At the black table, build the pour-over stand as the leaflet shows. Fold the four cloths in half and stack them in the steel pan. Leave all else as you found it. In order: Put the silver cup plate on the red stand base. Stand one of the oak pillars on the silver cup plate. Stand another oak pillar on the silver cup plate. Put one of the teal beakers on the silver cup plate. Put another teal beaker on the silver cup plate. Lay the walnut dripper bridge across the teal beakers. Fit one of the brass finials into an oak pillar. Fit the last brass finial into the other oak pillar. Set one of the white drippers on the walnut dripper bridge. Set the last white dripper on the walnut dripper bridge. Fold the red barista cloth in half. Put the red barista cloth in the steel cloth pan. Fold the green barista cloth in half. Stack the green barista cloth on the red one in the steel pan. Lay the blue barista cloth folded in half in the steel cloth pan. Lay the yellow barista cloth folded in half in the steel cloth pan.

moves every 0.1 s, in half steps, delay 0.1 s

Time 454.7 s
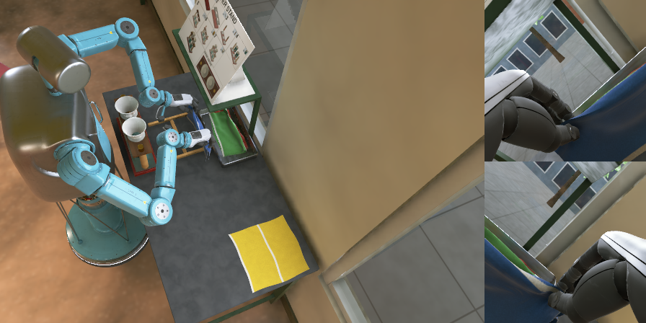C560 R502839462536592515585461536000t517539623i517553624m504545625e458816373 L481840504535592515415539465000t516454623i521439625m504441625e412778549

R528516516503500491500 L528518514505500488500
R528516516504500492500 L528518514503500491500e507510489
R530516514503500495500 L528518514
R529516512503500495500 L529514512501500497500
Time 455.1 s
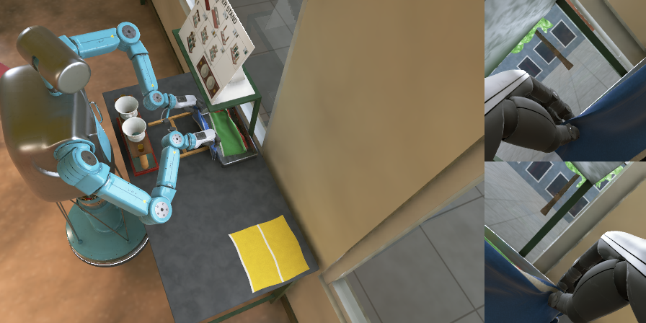C560 R508843465542589517582455535000t517539623i517553624m504545625e457818375 L487844507542589518418546465000t516453623i521439625m504441625e412781547

R530516514501500497500 L527516512
R531516513 L528516514
R531516513 L530518514
R530516514e508492518 L529518512
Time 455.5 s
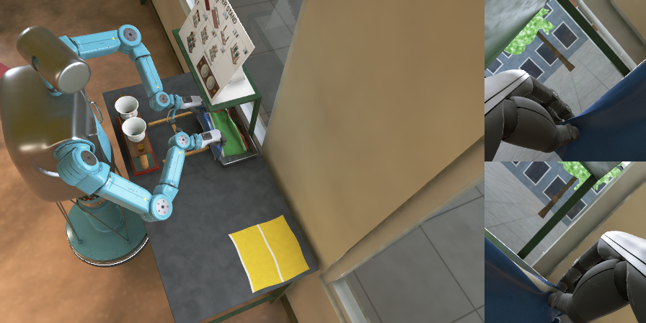C560 R515846468543588518581453534000t517539623i517553624m504545625e458818379 L494848510543589518418547466000t516453623i521439625m504441625e414784545

R530518514 L529516512
R530518514 L527516512
R529518512 L527518512
R531516511 L527516512e510506486
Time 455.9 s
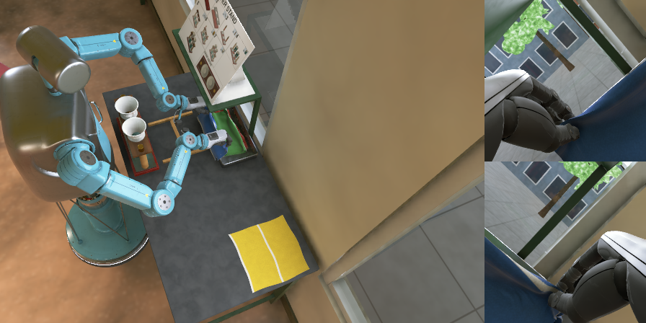C560 R521850471543588518581453534000t517539623i517553624m504545625e459817383 L499851512543589518418547466000t516453623i521439625m504441625e415785543

R529518512499500503500 L528516510e512504484
R529518512 L527516512498500501500
R530518514 L527516512
R530518514 L527516512
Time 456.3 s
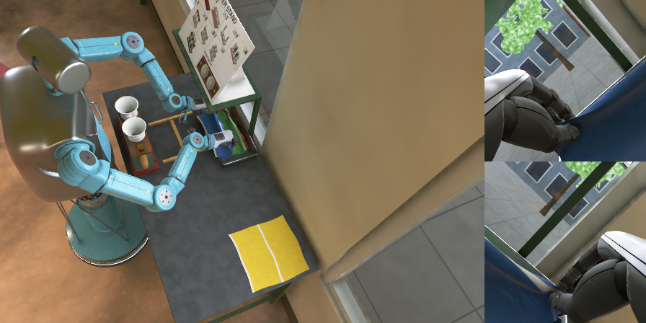C560 R527854473542589518582454535000t517539623i517553624m504545625e460816387 L505854515543589518418546465000t516453623i521439625m504441625e416787540

R530516514 L526516510501500502500
R530516514501500502500 L526516510
R530518514 L527514512
R531518511499500503500 L527516512498500501500
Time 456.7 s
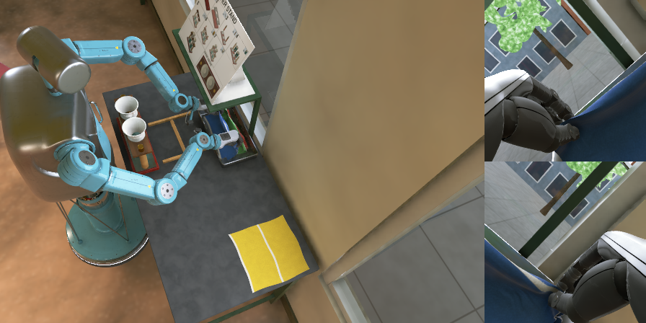C560 R533857476541589518582455535000t517539623i517553624m504545625e461816393 L511858517541589518418545465000t516453623i521439625m504441625e418789536

R529518512 L527518512499500503500
R527520512 L525520511499500503500
R522520510499500503500 L522520510
R517520507 L517518507499500503500
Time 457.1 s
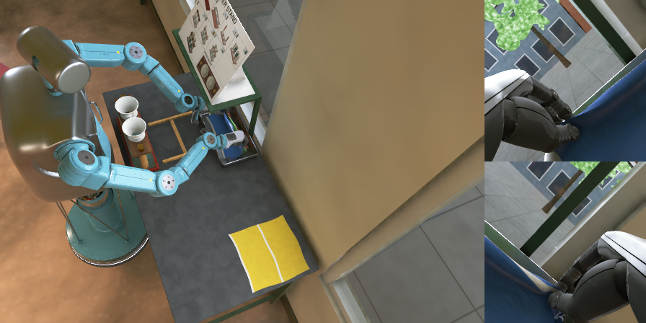C560 R539861478540590517583456535000t517539623i517553624m504545625e461814401 L516862520540590517417544465000t516453623i521439625m504441625e420792531

R510516505 L514514506
R508510504 L509510503
hold
hold
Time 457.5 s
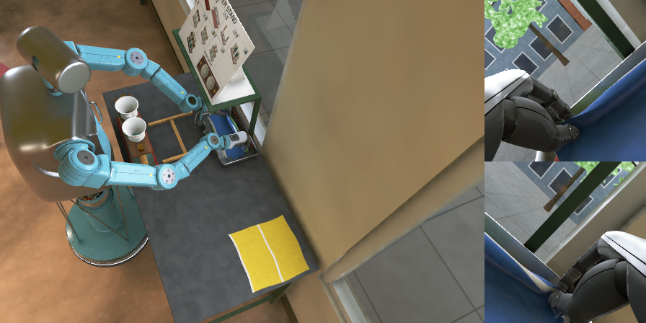C560 R542865479539590517583457535000t517539623i517553624m504545625e461812406 L519865521539591516417542465000t516453623i521439625m504441625e421795526

hold
R500504500 L501502502
R500506500 L503504501
R500506500 L502506499
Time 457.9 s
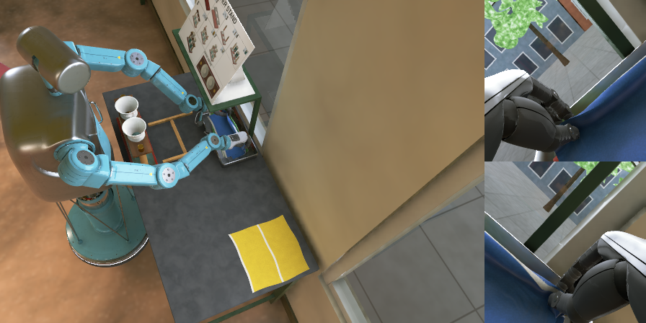C560 R542865480539590517583457535000t517539623i517553624m504545625e461812407 L519865521539591517417542465000t516453623i521439625m504441625e421795526

R500506500501500497500 L502508499
R500508500 L503508501
R500510500501500497500 L503510501
R502508499 L503510501
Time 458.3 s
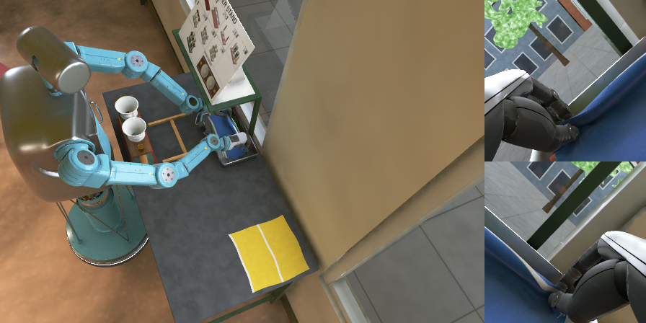C560 R542867480541590517583456535000t517539623i517553624m504545625e460813408 L520867521539591517417543465000t516453623i521439625m504441625e421797524

R502508499501500497500 L502510499
hold
R501504502 L501504502
hold
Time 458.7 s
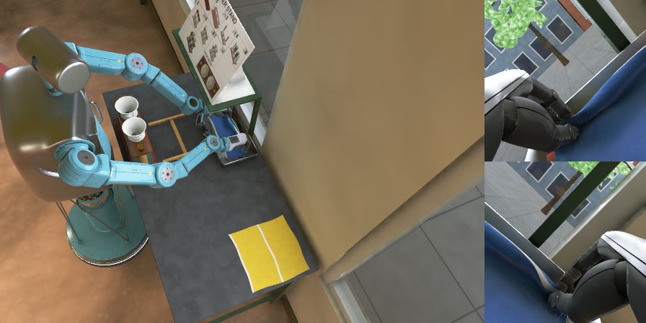C560 R543868480542589518582455535000t517539623i517553624m504545625e459813408 L520868521539591516417542465000t516453623i521439625m504441625e421798523

L500502500
hold
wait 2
Rt501521491i503485493m501494496
Rt500509497i503495497m500504499
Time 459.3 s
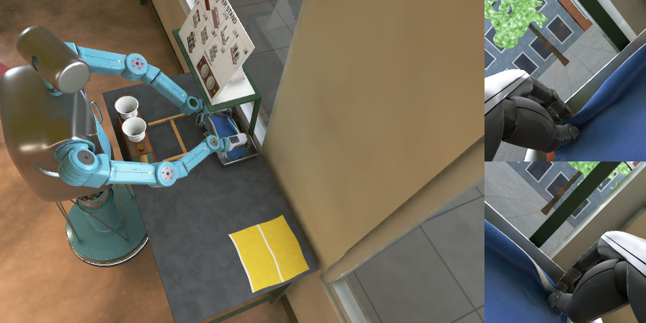C560 R543868480542589518582455535000t517539623i517553624m504545625e459813409 L520868521539591517417543465000t516453623i521439625m504441625e421798522

Rt498495501i502508501m500516501
Rt497489502i499512501
Rt498486502i499512501m501517501
Rt499492501i500507500m500508500
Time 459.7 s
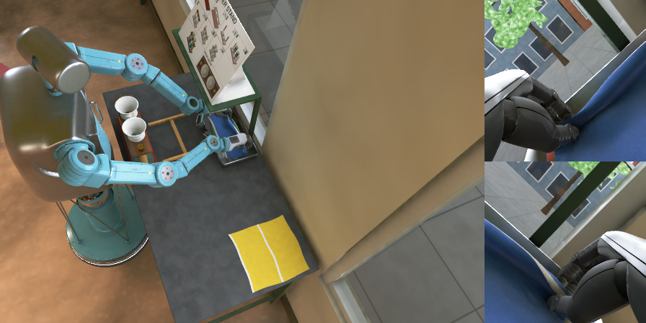C560 R543868480542589518582455535012t515533624i521562625m504560625e459813409 L520868521539591517417543465000t516453623i521439625m504441625e421798522

Ri500502500m500504500
hold
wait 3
R500500500499500498500t500499500
R500500500501500497500
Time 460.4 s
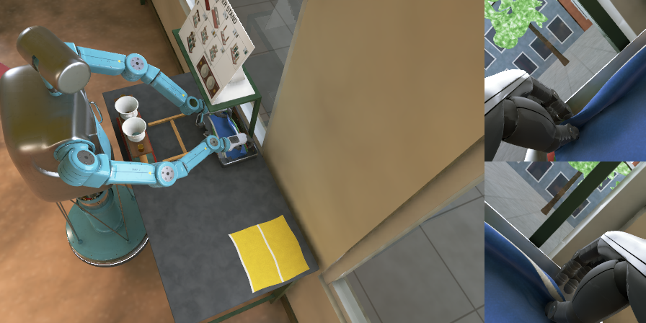C560 R543868480542589518582455535022t515529624i521566625m504566625e459813409 L520868521539591517417543465000t516453623i521439625m504441625e421798522

R500500500501500497500
R503500501501500497500
R503500501501500497500t500499501
R501498502501500497500
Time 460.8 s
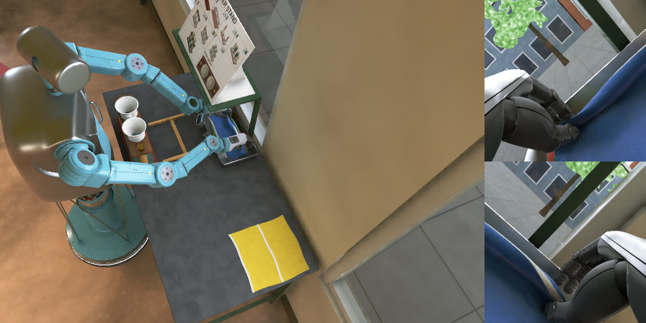C560 R543868480544588518581453534023t515528624i521566625m504566625e459814409 L520868521539591517417543465000t516453623i521439625m504441625e421798523

R500498500501500497500
R502500499501500497500
R503500501501500497500
R501500502501500497500
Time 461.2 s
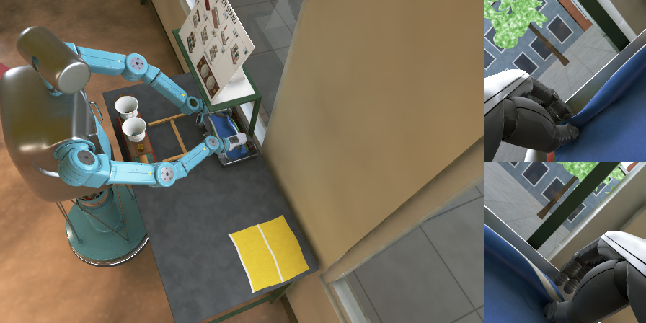C560 R543868480545587519580451534023t515528625i521566625m504566625e458814409 L520868521539591517417543465000t516453623i521439625m504441625e421798523

R501498502501500497500t500501499
R503498501501500496500
hold
R502500499501500497500
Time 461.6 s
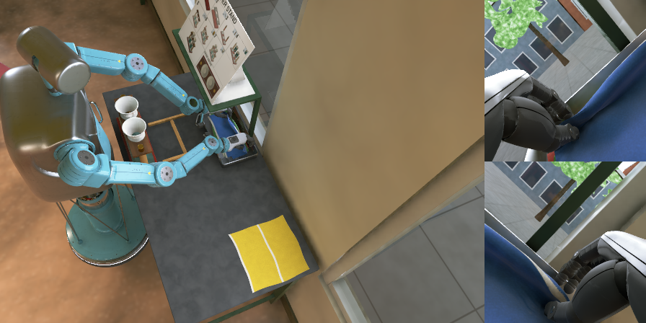C560 R544867480547586520579449534022t515529624i521566625m504566625e458814409 L520868521539591517417543465000t516453623i521439625m504441625e421798523

R502500499501500497500
R502500499501500497500
R501498502501500497500
R501498502501500497500
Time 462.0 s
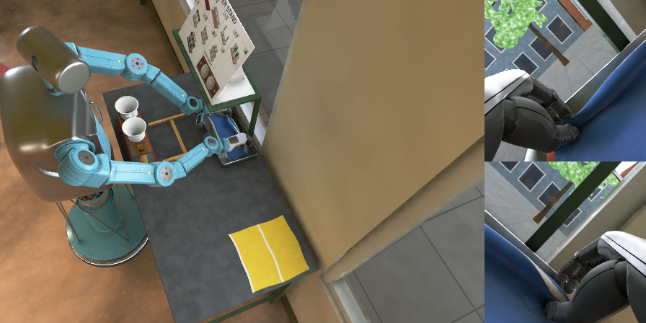C560 R544867480548585521578447533022t515529624i521566625m504566625e458814410 L520868521539591517417543465000t516453623i521439625m504441625e421798523

R501498502501500497500
R503498501501500497500
R503498501501500497500
R503498501501500496500
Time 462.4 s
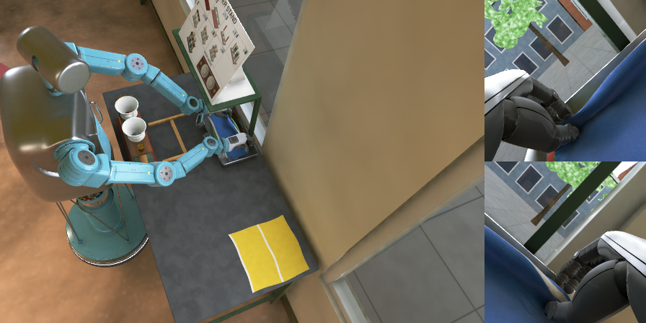C560 R544867481550584521577446533022t515529624i521566625m504566625e457815410 L520868521539591517417543465000t516453623i521439625m504441625e421798523

hold
R501498502501500497500
R503498501501500497500
R503498501501500497500
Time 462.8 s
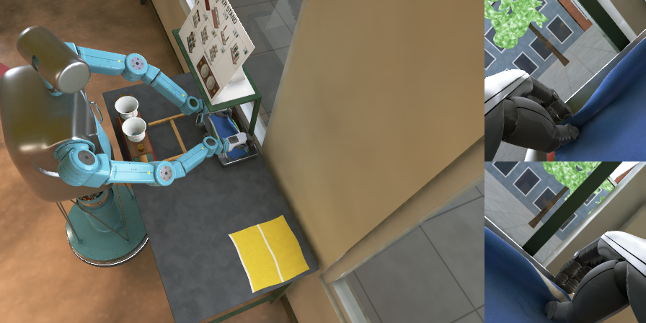C560 R545866481552583522576444532022t515529624i521566625m504566625e457815411 L520868521539591517417543465000t516453623i521439625m504441625e421798523

R502498499501500497500
R502498499501500497500
R502500499501500497500
hold
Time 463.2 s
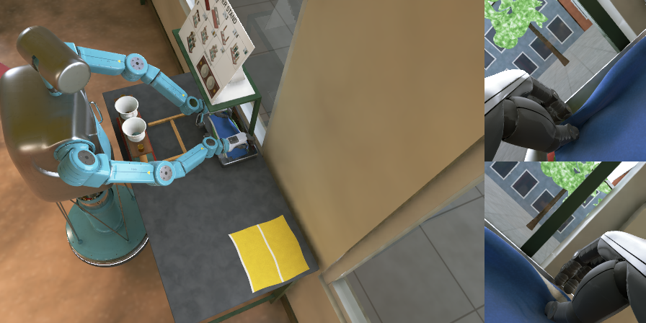C560 R545866481553582522575442532022t515529624i521566625m504566625e457815411 L520868521539591517417543465000t516453623i521439625m504441625e421798523

hold
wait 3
R500498500 L503500501
R500496500 L505500503t502481491i499514495m500506497
R497496499 L505500503t500498497i499506498m500501499
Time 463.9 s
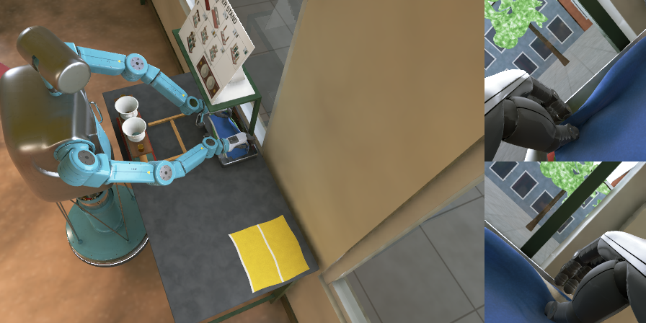C560 R545866481554581523575442532022t515529624i521566625m504566625e457815411 L521868522539590517417543465000t516453623i521439625m504441625e421798522

R497496499 L504498501t499513501i500499500m500496500
L505498503t499517502i500497501m500495501
R498496501 L507498502t499517501i500495501m500495501
L507500502t500512501i500497501
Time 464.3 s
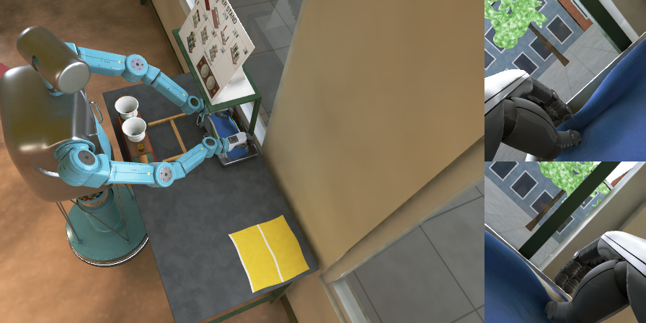C560 R545865481554581523575442532022t515529624i521566625m504566625e457815409 L522868522539591517417543465014t515466624i521437625m504437625e421799521

R497496499 L505500503t500508500i500499500m500499500
Re504496492 L505500503
R497496499 L505500503501500497500
R499496498 L504498501503500495500t500502500
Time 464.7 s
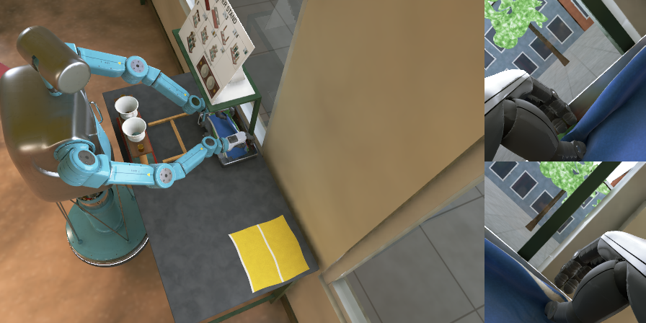C560 R544864481554581523575442532022t515529624i521566625m504566625e458815408 L523868522539590517417543465024t515474624i521436625m504435625e422799519

R498496501 L505496503503500495500t500500501
R498496501 L505494503503500495500
L505492503503500495500t500498500
R499498498 L505490503503500495500t501497500
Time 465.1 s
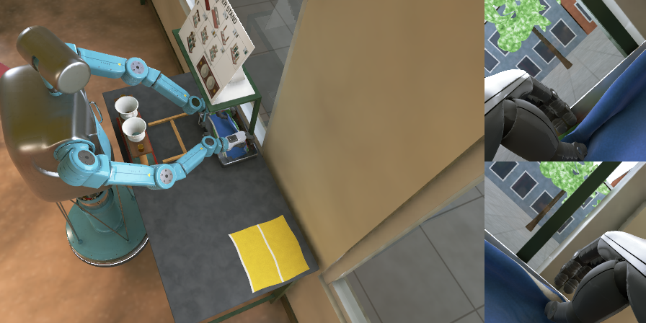C560 R544863481554581523575442532022t515529624i521566625m504566625e458815407 L524867523542589518418546465025t515475625i521436625m504435625e422799518

R497496499 L505490503501500496500t500497500
Lt500497500
hold
hold
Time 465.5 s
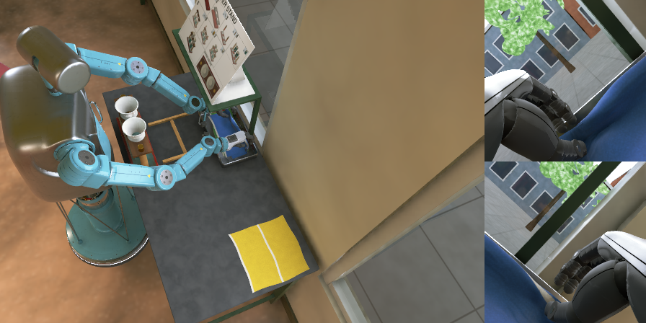C560 R544863481554581523575442532022t515529624i521566625m504566625e458815406 L525865523545588519419548466021t515472625i521436625m504435625e421799519

hold
hold
hold
R497488499 L496488499e503482516
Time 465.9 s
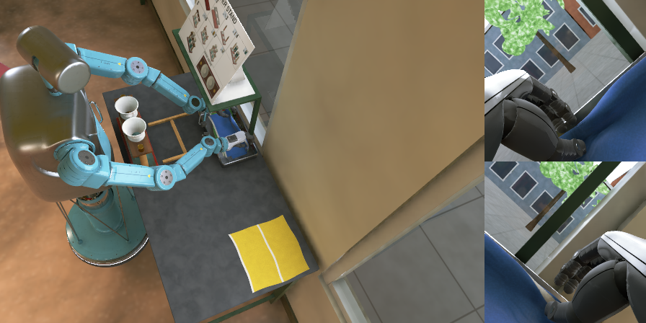C560 R544863480554581523575442532022t515529624i521566625m504566625e458815406 L525865523545588519419548466021t515471625i521436625m504435625e421799519

R493478498499500503500 L493474498e502472533
R484470495499500504500 L486464496e498466547
R474466492497500505500 L477462493500500500500e494466552
R462470485498500507500 L465462488501500497500e489466556
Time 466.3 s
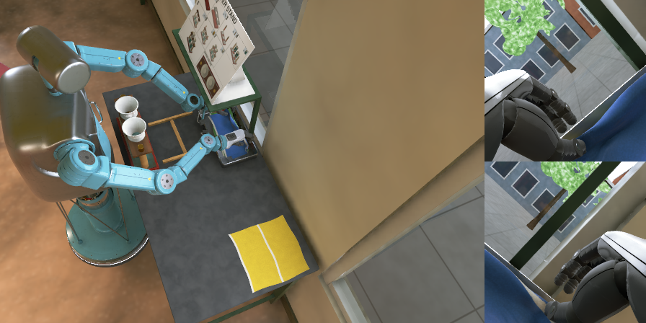C560 R541857479552583522576444532022t515529624i521566625m504566625e459816400 L522859522545587519420549466020t515471625i521436625m504435625e421793527

R454474481498500507500 L455468483501500497500e486470553
R449478479497500505500 L450474481e484476547
R450476481497500505500 L450474481e484478541
R450476481497500505500 L448474481500500500500e484480537
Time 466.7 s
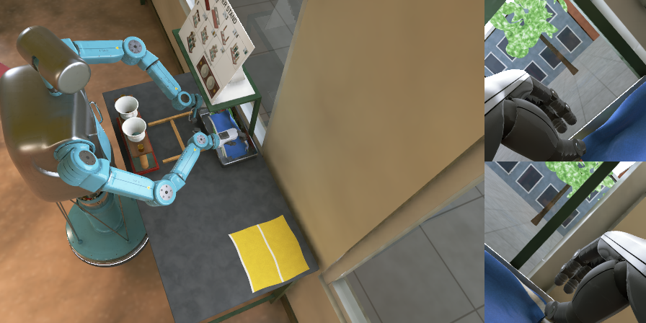C560 R530852475548585521578448533022t515529624i521566625m504566625e459817390 L512852519546587520420550466020t515471625i521436625m504435625e418787538

R449478479 L447476479e485482530
R449480479497500505500 L449478479e486482528
R449478479497500505500 L449478479499500503500e488484523
R449480479498500507500 L449480479497500505500e488482523
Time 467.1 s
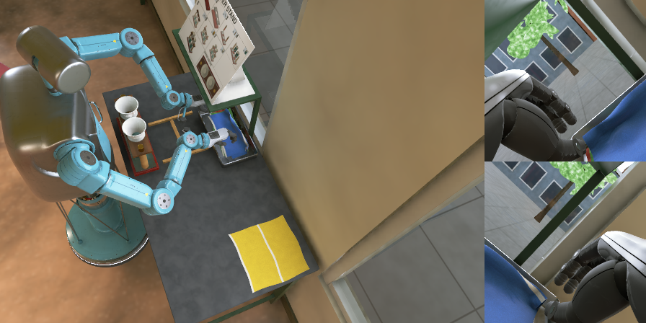C560 R521848471546587519580450534022t515529624i521566625m504566625e458818384 L502848515546587519420550466020t515471625i521436625m504435625e415784542

R449478479498500507500 L449478479496500508500
R449480479496500508500 L449480479497500509500
R451478478494500508500 L450478481497500509500
R451476480495500510500 L451478478497500511500e494478513
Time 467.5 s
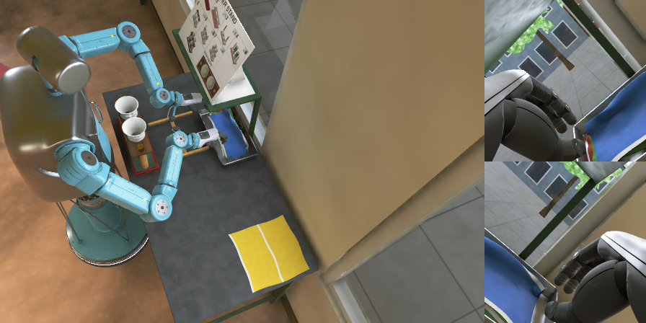C560 R510844467542589518582455535022t515529624i521566625m504566625e457819377 L491843511542589517418545465020t515471625i521436625m504435625e413781547

R453476479494500513500 L453476479495500512500e494474513
R458476482494500514500 L458476482494500513500e495476510
R466478486495500512500 L466478486495500512500
R475484489497500509500e508490498 L475482489497500509500
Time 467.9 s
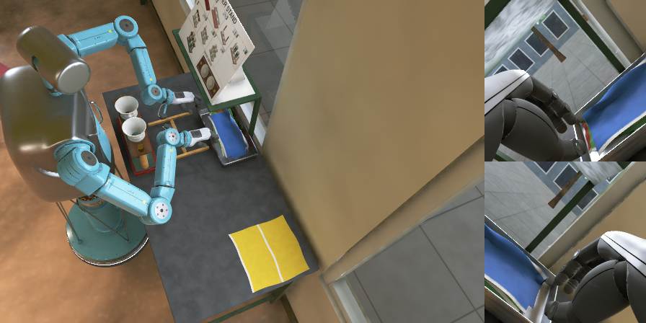C560 R499838462533593514586464537022t515529624i521566625m504566625e458817374 L481838506533593514414536464020t515471625i521436625m504435625e411775551

R483488493496500508500 L482488491498500507500
R490494495 L490494495
hold
hold
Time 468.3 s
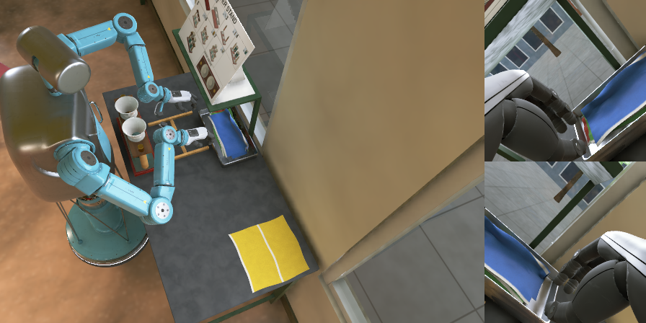C560 R496837461530595513587468537022t515529624i521566625m504566625e459816374 L478837505530594513413533463020t515471625i521436625m504435625e410774551

hold
B500498500
B500492500
B500484500
L501500497 B500476500
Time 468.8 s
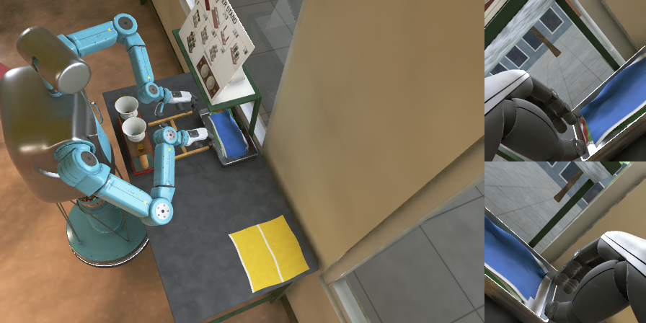C560 R497837460530595512587468537022t515529624i521566625m504566625e459816373 L479837503530594513413533463020t515471625i521436625m504435625e411774550

B500469500
B500461501
B500454501
R501500497 B500448500
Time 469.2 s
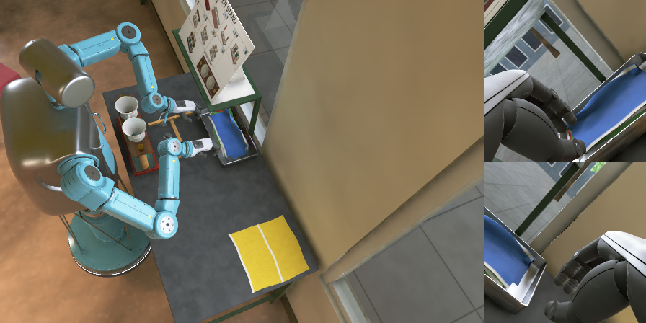C560 R503837446530595512587468538022t515529624i521566625m504566625e464816361 L484837490530594513413533463020t515471625i521436625m504435625e416774538

B500443500
B500439501
B500436501
B500433501
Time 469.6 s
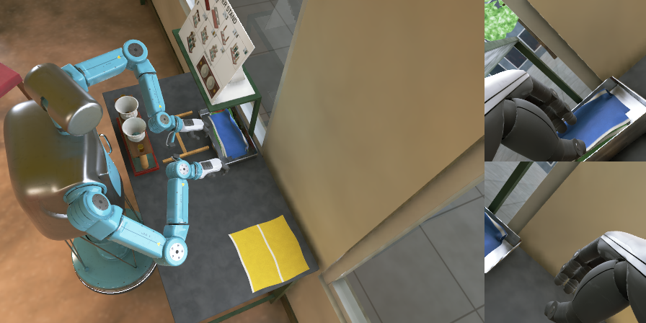C560 R513837423530595513587468538022t515529624i521566625m504566625e474816338 L494837466530594513413533463020t515471625i521436625m504435625e425774515

B500430500
B500429500
B500430501
B500431501
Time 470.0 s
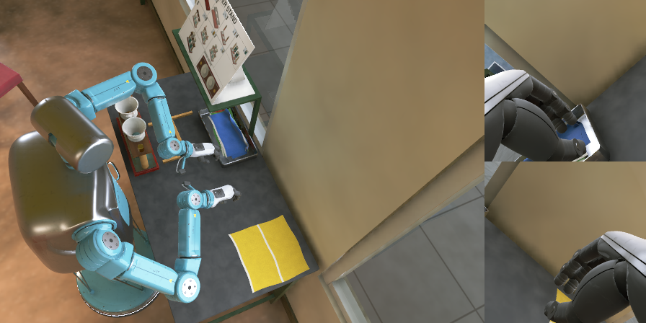C560 R525837394530595513587468538022t515529624i521566625m504566625e486816311 L507837438530594513413533463020t515471625i521436625m504435625e437774487

B500433501
B500436501
B500440500
L499500503498500501500 B500445500
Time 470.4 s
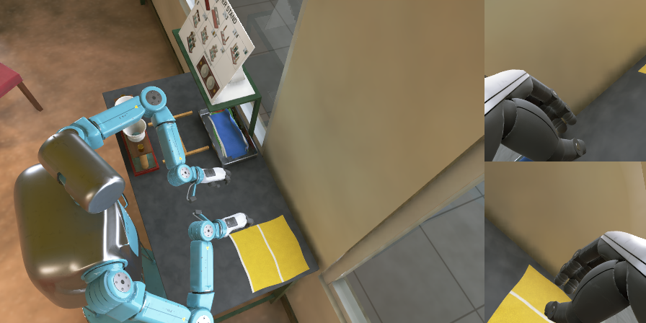C560 R538837365530595513587468538022t515529624i521566625m504566625e500816278 L519837409530594513413533463020t515471625i521436625m504435625e451774454

B500450500
B500456501
L500500500 B500463501
B500471500
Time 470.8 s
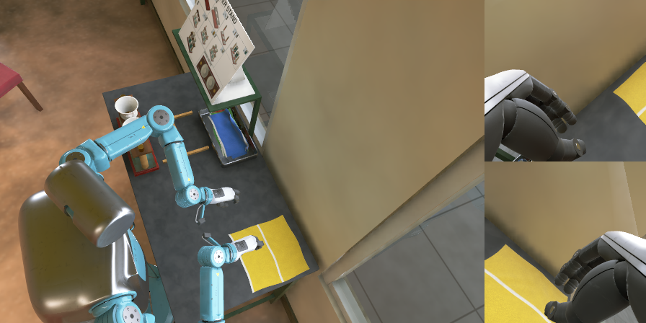C560 R545837349530595513587468538022t515529624i521566625m504566625e507816263 L526837392530595513413533462020t515471625i521436625m504435625e457774440

B500479500
B500486500
hold
hold
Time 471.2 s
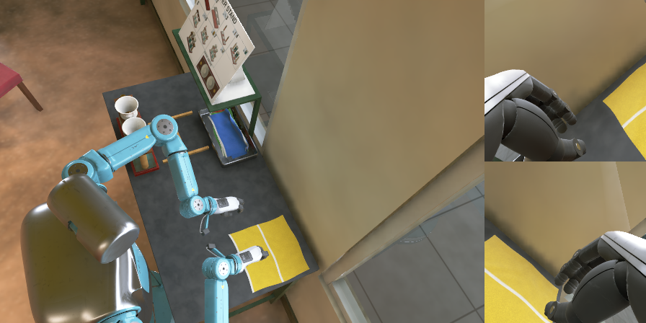C560 R548837341530595513587468538022t515529624i521566625m504566625e511816254 L529837385530595513413533462020t515471625i521436625m504435625e461774431

hold
hold
hold
R510506497499500503500t500497500i500503500m500502500 L508504498t500501500
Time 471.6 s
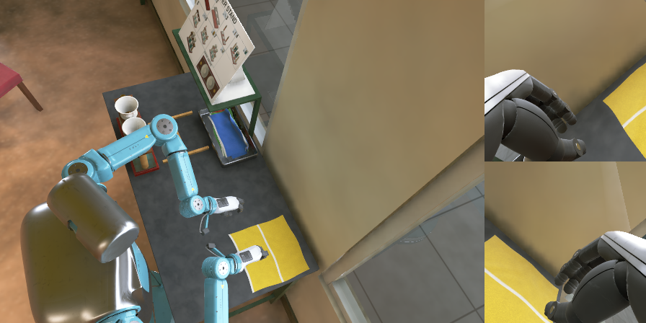C560 R548837341530595513587468538022t515529624i521566625m504566625e511816254 L529837385530595513413533462020t515471625i521436625m504435625e461774431

R518512498499500504500t500491500i500508500m500508500 L515508500499500503500i500499500m500499500
R526518496497500505500t500486500i500513500m500513500 L522512497497500505500
R532522494496500508500t500487500i500513500m500513500 L526514496498500507500t500502500i500498500m500498500
R538524494497500509500i500508500 L530516495498500507500i500498500
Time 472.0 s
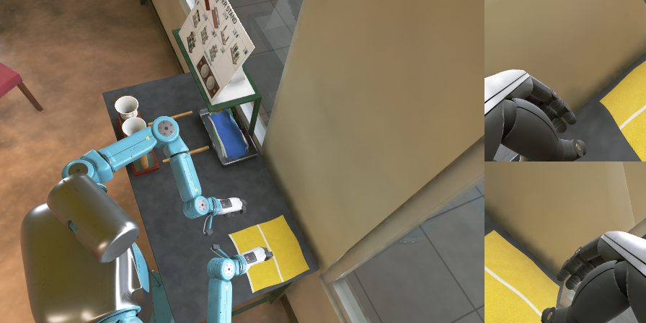C560 R552839341527596511588471539042t515518624i521576625m504576625e511816254 L533839384528595512412530462022t515472625i521435625m504435625e462774429

R541526495497502509500 L532518496498500507500t500502500i500498500m500498500
R542526495496502508500 L534518495497500505500t500502500i500498500m500498500
R542526495496500508500 L534518495496502506500
R542526493497500509500 L532518496496502508500t500502500i500498500m500498500
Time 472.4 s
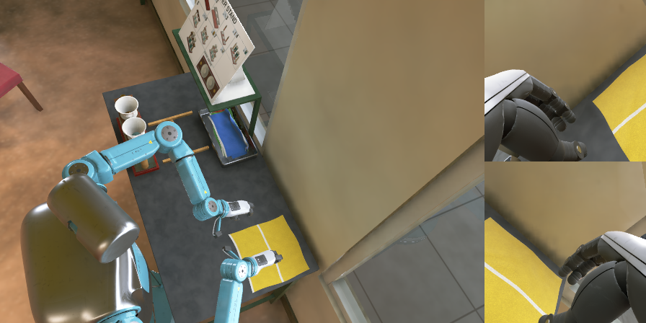C560 R560845339520598508590478538053t515513624i521581625m504581625e512814254 L539842383523597510411525462027t515474625i521432625m504432625e465776425

R540528493497500509500 L532518496498500507500e518500477
R540528493497500509500 L534520495498500507500t500503500i500497500m500498500
R538530494497500509500 L534522495496500508500t500502500i500498500
R534536493495500510500 L534526493494500508500t500504500i500497500m500496500
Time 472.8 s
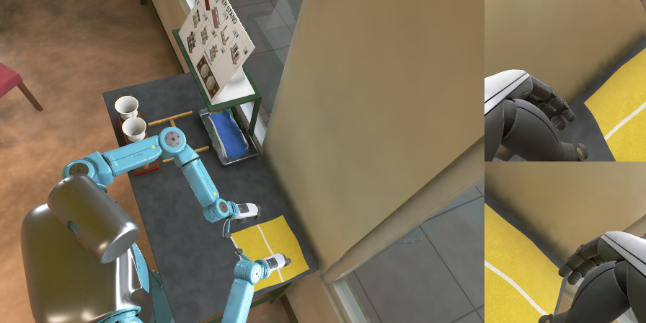C560 R569851338513599506591486539053t515513624i521581625m504581625e514813256 L546847382517598508410519462031t515476625i521430625m504430625e469777421

R528540495495500510500 L532530494495500510500t500502500i500499500m500498500
R526542496495500510500 L534532493495500510500t501504500i500496500m500496500
R524544496495500510500e507492521 L534532493495500510500t501502500i500498500m500499500
R522544497495500510500 L532534494497500509500t500505500i500495500m500495500
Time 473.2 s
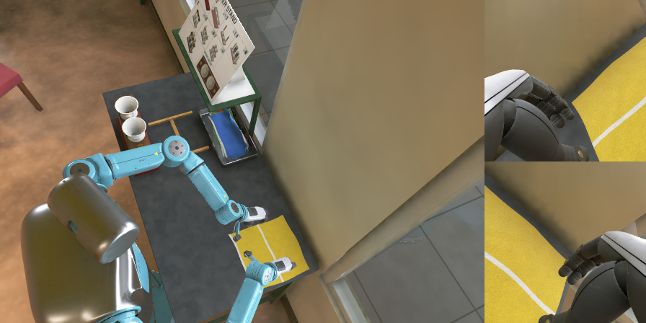C560 R575861336504600502592495540053t515513624i521581625m504581625e516812261 L553854381509600504408510461039t515480625i521426626m504426625e473782412

R522542497497502509500 L530532495497500509500t500502500i500499500m500499500
R514540498 L522530497496500508500t500506500i500495500m500494500
R506534500501500502500 L516524499497500505500t500502500i500499500m500499500
R500528500 L509518501499500503500t500505500i500495500m500495500
